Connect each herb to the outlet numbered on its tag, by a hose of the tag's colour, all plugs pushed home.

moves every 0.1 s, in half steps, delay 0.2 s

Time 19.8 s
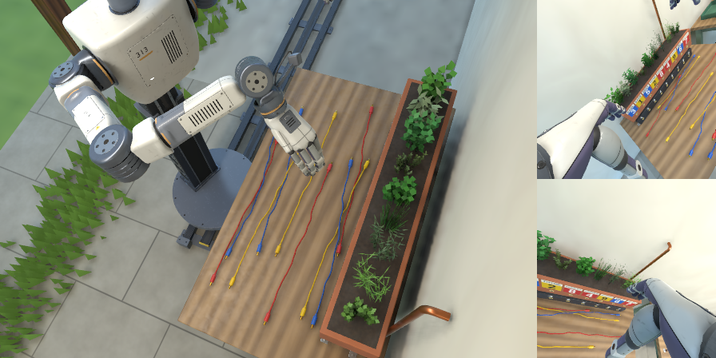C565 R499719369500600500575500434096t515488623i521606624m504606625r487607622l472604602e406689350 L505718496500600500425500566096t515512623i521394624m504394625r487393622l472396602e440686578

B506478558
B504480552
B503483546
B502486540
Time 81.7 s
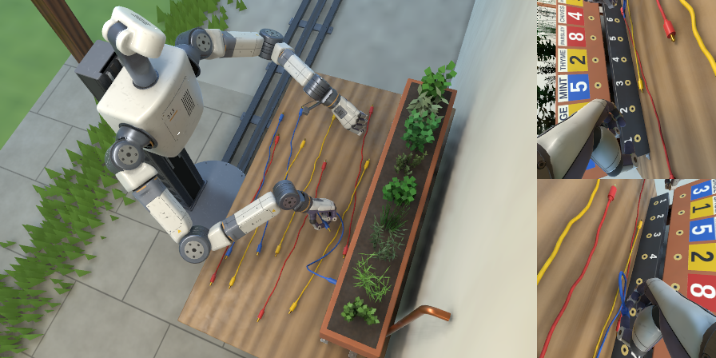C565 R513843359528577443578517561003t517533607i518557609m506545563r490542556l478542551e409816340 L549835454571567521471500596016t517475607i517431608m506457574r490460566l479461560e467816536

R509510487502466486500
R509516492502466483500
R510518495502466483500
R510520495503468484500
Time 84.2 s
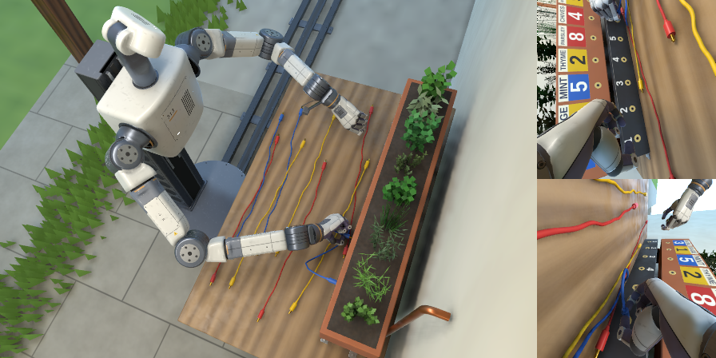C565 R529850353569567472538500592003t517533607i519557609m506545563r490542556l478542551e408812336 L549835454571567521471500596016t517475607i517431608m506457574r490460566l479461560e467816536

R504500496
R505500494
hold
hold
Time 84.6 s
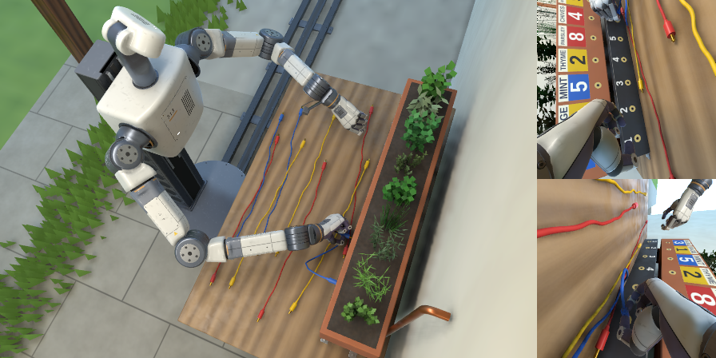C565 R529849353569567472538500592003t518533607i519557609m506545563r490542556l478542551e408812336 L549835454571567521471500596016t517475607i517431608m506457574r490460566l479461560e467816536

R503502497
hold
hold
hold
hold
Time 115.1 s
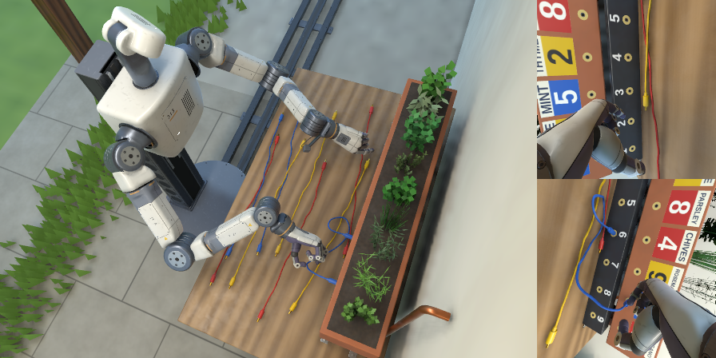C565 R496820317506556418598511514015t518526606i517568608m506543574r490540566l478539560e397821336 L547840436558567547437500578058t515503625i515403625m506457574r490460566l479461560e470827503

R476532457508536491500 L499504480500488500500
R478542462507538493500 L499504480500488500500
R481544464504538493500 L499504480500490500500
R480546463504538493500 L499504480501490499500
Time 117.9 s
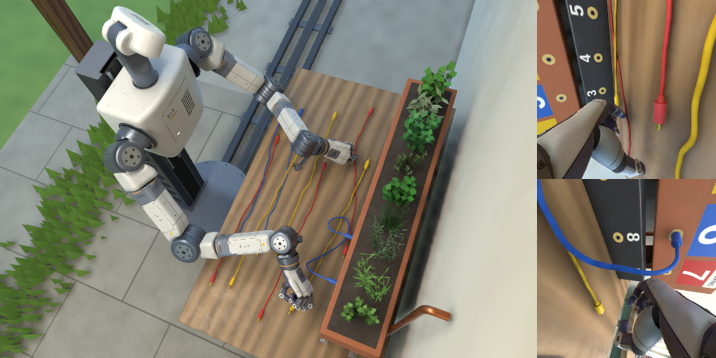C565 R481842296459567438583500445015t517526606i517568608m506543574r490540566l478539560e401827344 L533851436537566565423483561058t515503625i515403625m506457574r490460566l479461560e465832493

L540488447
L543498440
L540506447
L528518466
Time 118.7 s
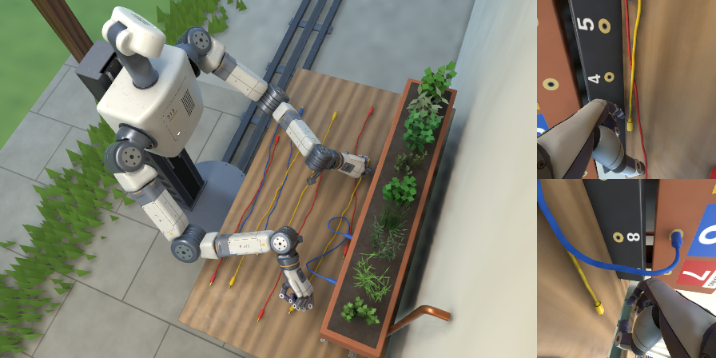C565 R481842296459567438583500445015t517526606i517568608m506543574r490540566l478539560e401827344 L544851422537566566423483561058t515503625i515403625m506457574r490460566l479461560e469824477

L471502514t500495500i500506500
L477494514498500496500t500491497i500512492
L492486512495500493500t500489491i500512490
L520476507489500488500t500489485i501512483
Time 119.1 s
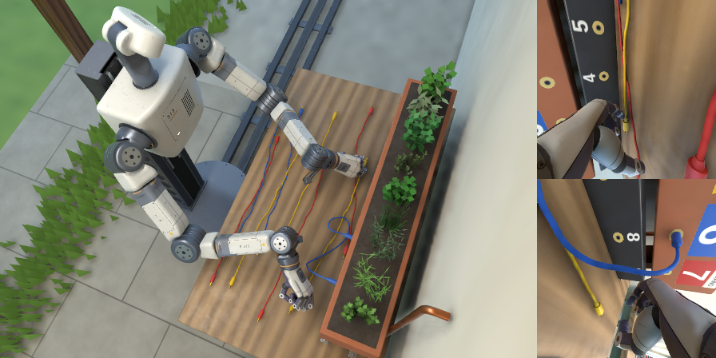C565 R481842296459567438583500445015t517526606i517568608m506543574r490540566l478539560e401827344 L540852424538566565423484561049t515498624i515411624m506457574r490460566l479461560e467828480

L541468502488498484500t501490485i502510488
L544470499488498484500t502488490i502510493
L533478500491500489500t501492497i500499500
L518488500495502493500t500496498i500501499m500500499r500500499l500500499
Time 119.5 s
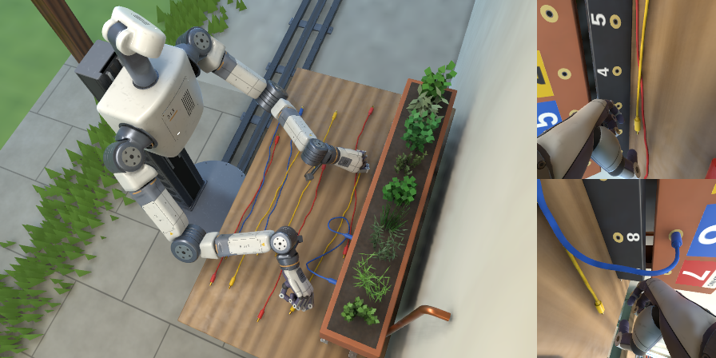C565 R481842296459567438583500445015t517526606i517568608m506543574r490540566l478539560e401827344 L545847425543567561421495561030t516485609i516425608m506457574r490460566l479461560e468827482

Lt500498499i500505500m501500500r500500501l500499500
Lt500498499i500505499m501500500
Lt500498500i500504500m500500501r500500501l501500500
Lt500497500i500502500m499500500
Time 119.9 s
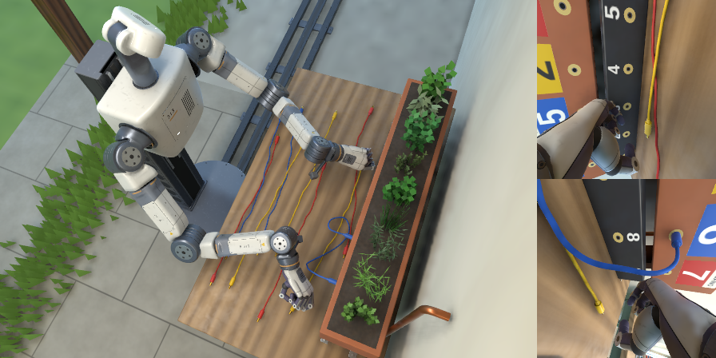C565 R481842296459567438583500445015t517526606i517568608m506543574r490540566l478539560e401827344 L548845425546567558422500562020t517478606i517430607m507457574r490460566l478461560e469826483

Lt500498499i500503499r500500499
Lt500501500i500501500
R500504500 L502504504t501497500i501504500
R500512500 L503510511500498500500
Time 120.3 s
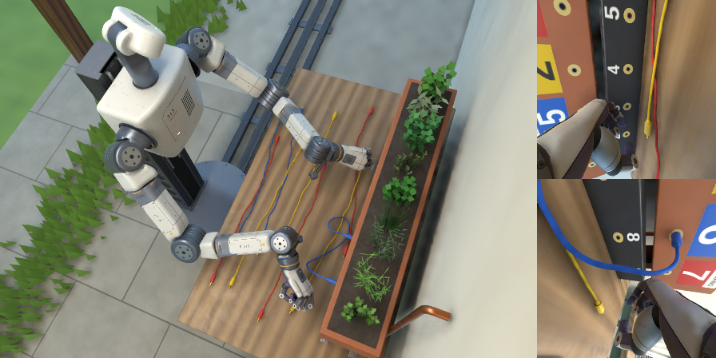C565 R481842296459567438583500445015t517526606i517568608m506543574r490540566l478539560e401827344 L548845424546567558422500562016t517476606i517432607m506457574r490460566l479461559e469826483

R500522500 L508516521t501496500i501504500
R500530500 L512522529500498500500t500497500i500503500
R500534500500498500500 L513526533500496500500t500497500
R499534501 L515526535t500497500
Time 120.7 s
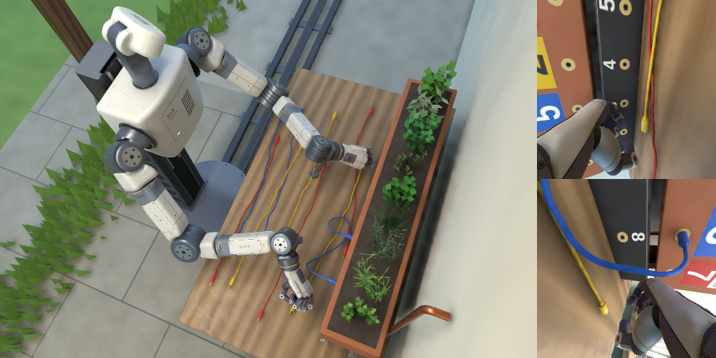C565 R481846296459567438583500445015t517526606i517568608m506543574r490540566l478539560e400827345 L550848428546567559421500561011t517472606i518436607m506457574r490460566l479461559e469827486

R500534500 L511526526500498500500t500499499i500503499
R500534500 L508530521t501496498i501506498m500500498r500500498l500500499
R500532500 L503530511t500498499i500504499
R500526500 L502524504t500502500i500498500m501500500r500499500e500502506
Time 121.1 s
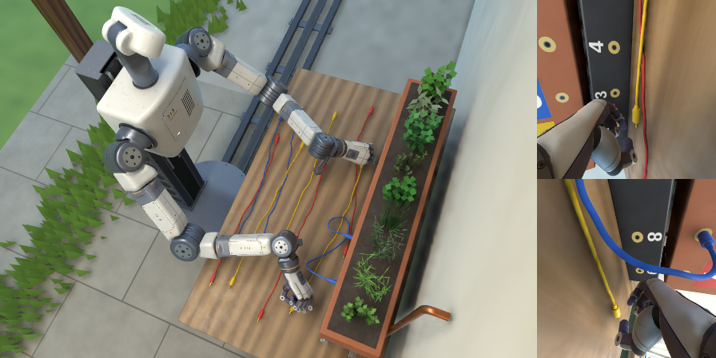C565 R481853296459567438584500445015t517526606i517568608m506543574r490540566l478539560e399829346 L552853434544567560420500560007t517469606i518438607m506457574r490460566l479461559e468828489

R500516500 L500514500t499506501i498492501m500500502r500500502l500500501
L500506500t500507501i499491501
L498502496
L497500492t500502501
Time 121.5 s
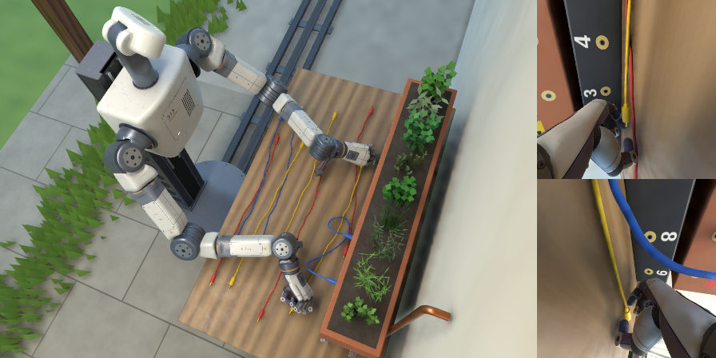C565 R481857296459567438584500445015t517526606i517568608m506543574r490540566l478539560e399830347 L552857435545567560420500560011t517472605i518435607m506457574r490460566l479461559e468829490

L495500485t500501501
R500500500 L493500478
L493500472
L491500471
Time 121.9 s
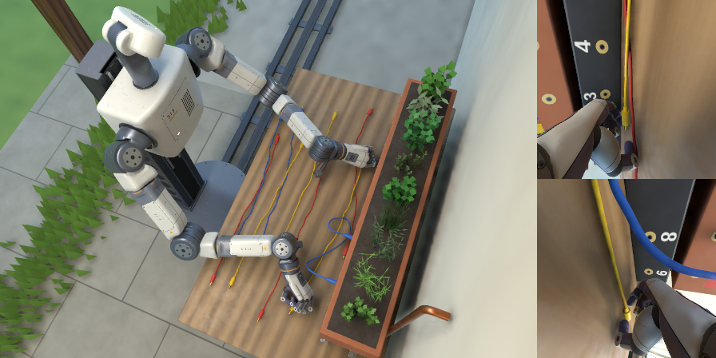C565 R481857296459567438584500446015t517526606i517568608m506543574r490540566l478539560e398830347 L551857432544567560420500560016t517475607i517431607m506457574r490460566l479461560e468829488

L491500471
Rt500502500i500498500 L493500472t501498500i500502500
Rt501505500i501495500 L493500478t501495500i500505500
L496500486
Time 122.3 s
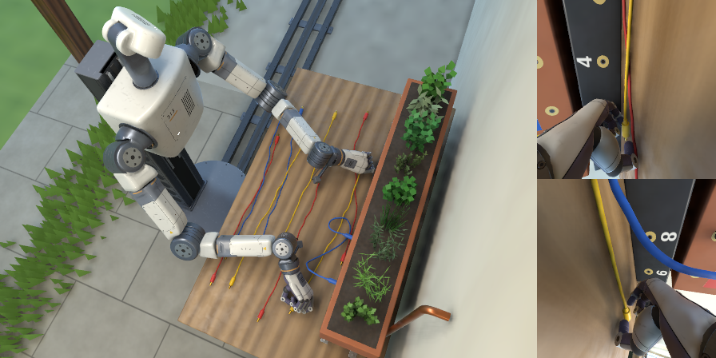C565 R481857296459567438584500445015t517526606i517568608m506543574r490540566l478539560e398830347 L550857426545567560420500560016t517475607i517432607m506457574r490460566l479461560e467828483

Ri501495500 L497500492i500505500
Ri500495500 Li500505500
Rt500501500i500495500 Lt500498499i500505500
Rt500502500i500495500 Lt500503500i501505500
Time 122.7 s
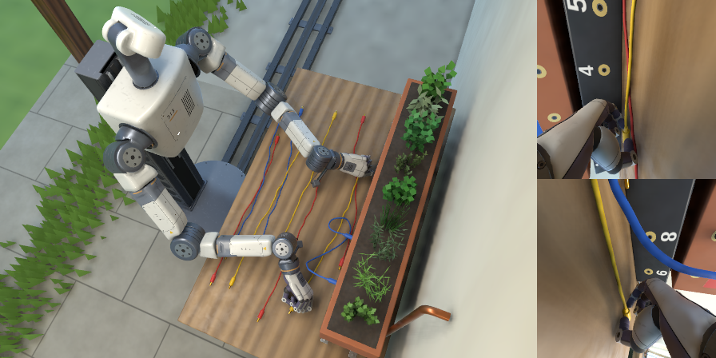C565 R481857296459567438584500445008t518531606i518563608m506543574r490540566l478539560e398830347 L549857424545567560420500560009t517470607i518436608m506457574r490460566l479461560e467828481

Rt500503500i501495500 Lt500503500i501505500
Rt500504500i501495500 Li501505500
Rt500502498i500497498l501500499 Li500505500
Rt501506496i501494495m500500497r500500497l501500497 Li500505500
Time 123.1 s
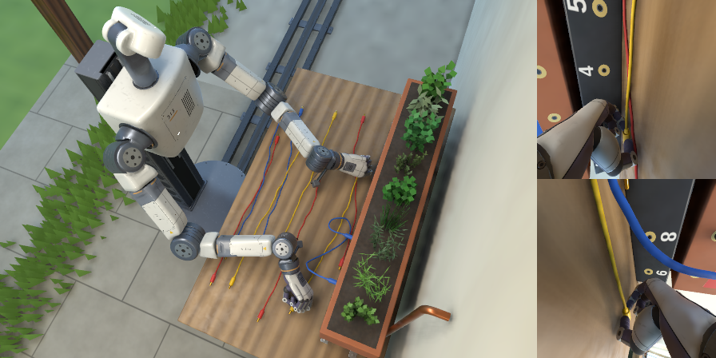C565 R481857296459567438584500445003t517532607i518558609m506543574r490540566l478539560e398830347 L549857424545567560420500560008t517472606i519442608m506457574r490460566l479461560e467828481

Rt501510494i502491493 Lt500499500i500501500
Rt501506497i502493496m500500497r500500497l501500497 Lt501495498i501504497m500499499r500500499l500500499
Rt500503499i501495498m500500497r500500497l501500497 Lt501490496i502508495m500500497r500500497l500500497
Rt500503498m500500497 Ll501500497
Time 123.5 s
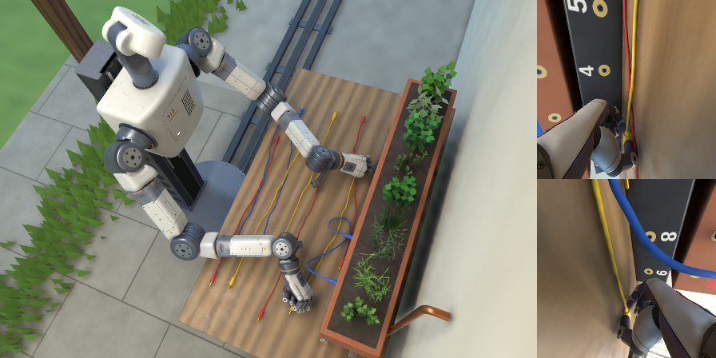C565 R481857296459567438584500445002t518533606i519558608m506544571r490540563l479539557e398830347 L549857424544567560420500560006t517472607i519445608m506457574r490460566l479461559e467828481

Rm500500497r500500497l500500498 Lt501494497i501506497m500500497r500500497
Rm500500497r500500497l500500498 Lt500494496i500508496m500500497r500500497l501499497
Lt501493496i501510495m500500497
Rm500500497r500501497l500501498 Lt501492495i502512494m500500497r500500497
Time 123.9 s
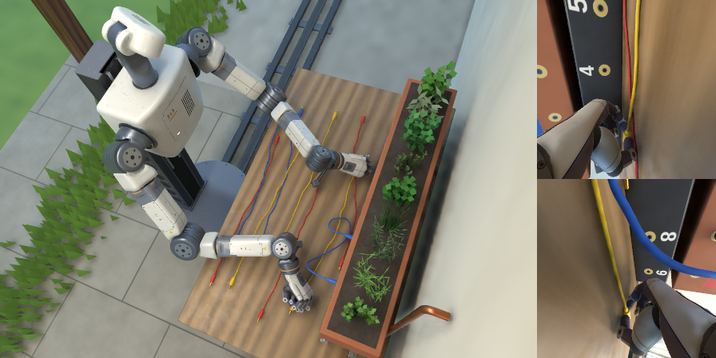C565 R481857296459567438584500445003t518534606i519558608m506544568r490540560l479539554e398830347 L549857424545567560420500560003t518468607i520444608m506457570r490460563l479461556e467828481

Lt501491494i502512493m500500497r500500497l500500498
Lt500490493i501513492m500500497l500500498
Rm500501498r499501499l500501499 Li502514492m500500497r500499498l500500498
L500504500r500499498l500499498
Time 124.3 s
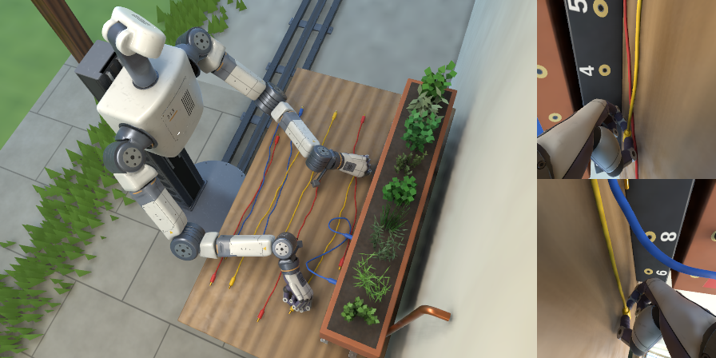C565 R481857296459567438584500446003t518534606i519558608m506544565r490541557l479540552e398830347 L549857424545567560420500560002t518468607i520444609m506457566r490460559l479460553e467828481

Lt501490493m500499498
Rr500502499l500501499 Lt501491494i503513492r499499499l500499499
R500500500 L501500501t501490493i503514491m500499499
R496488502 L495490503r499499499l500499500
R488476505 L485478508t501492494i502512492r500498499
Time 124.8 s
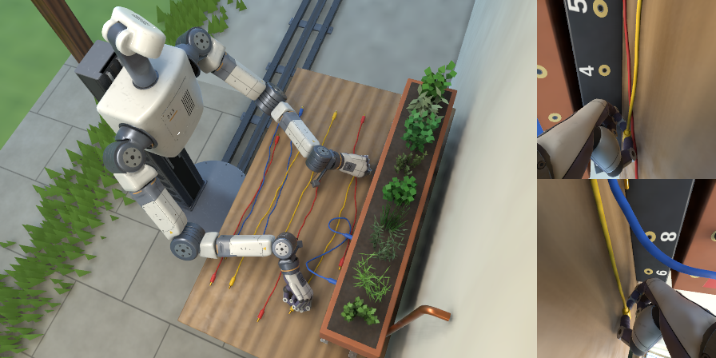C565 R481857296459567438584500445003t518534606i519558608m506545563r490542556l478541551e398830347 L549857424545567560420500560003t517468608i518444609m506456563r490459557l478459551e467828481

R475476513 L463478518t501495496i502509495m500499499
R466486520 L443484527t500497497i499508496
R460494523 L434492532t501497497i496508495
R462498522 L434496532t501495496i499510494e477522544
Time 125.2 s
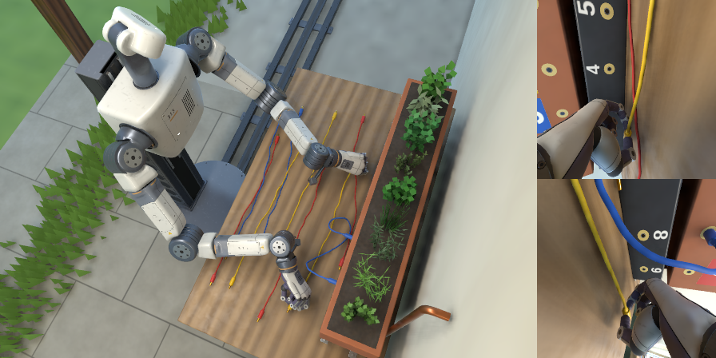C565 R478853298460567438584500446003t518534606i519558608m506545563r490543556l478542550e394832346 L544853426545567560420500560003t517467607i523444609m506455562r490457556l478458551e465831486

R467500519 L442500529t501494496e479518538
R474498514 L454500521t501492495i503512493e483514528
R485500508 L474500511t500493495i502511494
Lt500497497i502508496
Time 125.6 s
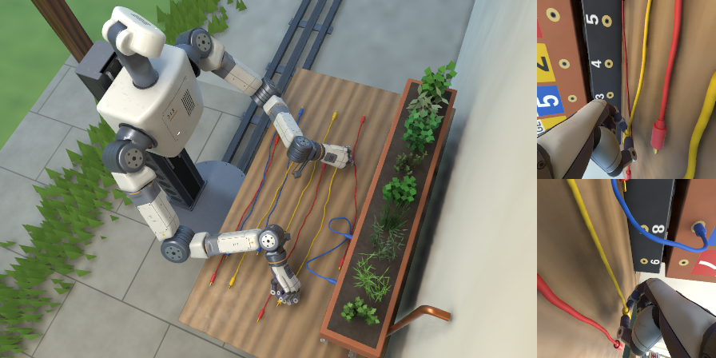C565 R471853302460567437584500446003t518534606i519558608m506545563r490543556l478542550e389834346 L532853432545567559420501560004t518468608i518444609m506455562r490457556l478458551e461835493

hold
hold
hold
R501496499500494500500 L497490489500504503500
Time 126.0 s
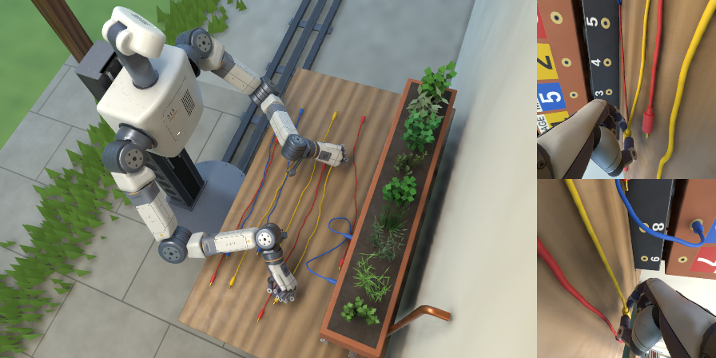C565 R469853303459567438584500446003t518534606i519558608m506545563r490543556l478542550e387834346 L529853434545567560420500560004t519468608i519444609m506455562r490457556l478458551e460836495

R504492498500486503500 L494478476502510504500
R507488495499474504500 L491460457503520505500
R510484495499466504500 L486448444503526508500
R510480495499462504500 L484440437503530508500
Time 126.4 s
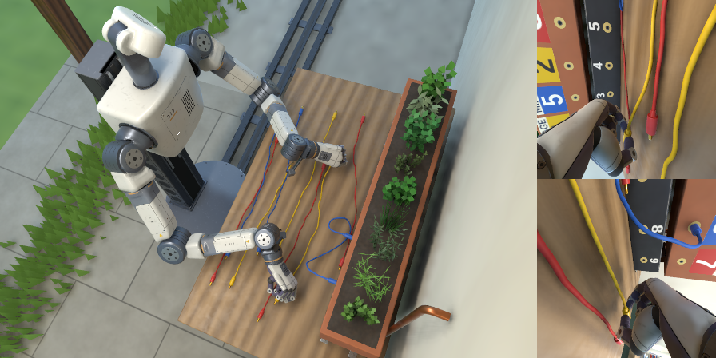C565 R470852302463566435587501451003t518534606i519558608m506545563r490543556l478542550e385834344 L528850430546567558423498563004t519468608i519444609m506455562r490457556l478458551e461834493

R510478495499460504500 L484440437505530510500
R511480494499460504500 L485440436505532507500
R511480494499462504500i501494496 L485440436503532505500
R511480494499462504500i501495497e468468461 L484440437502532504500
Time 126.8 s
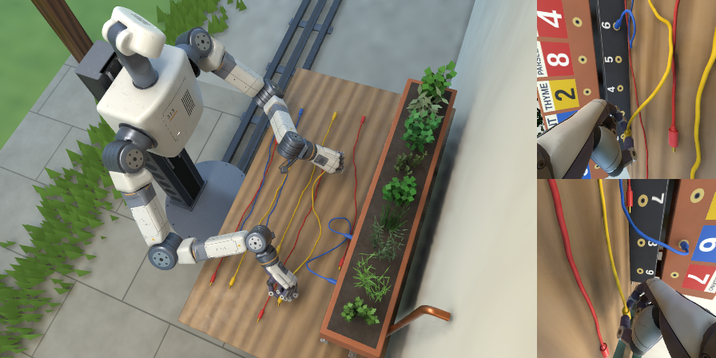C565 R472848301478565427596503474003t518534606i519558608m506545563r490543556l478542550e380831339 L525839419553568551436492577004t519468608i519444609m506455562r490457556l478458551e465831487

R511482494499460504500t501504498i501494496 L484442437500532503500
R512486492499460504500t500505498i501493496 L482454433500532500500
R515490492499460504500t500506497i501491495 L482466427500532500500t500496496m500500501
R518494492499462504500t500508496i502491495 L482482422497532500500
